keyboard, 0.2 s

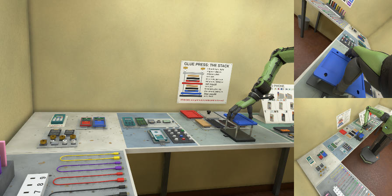R 569 377 1206, -4 100 1, -98 -4 -21, 96, tips 14 -14 121, 21 113 120, 4 113 121, -13 113 118. Base. Camera 478, 2 23 97, 100 -7 0

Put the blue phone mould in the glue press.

> f3
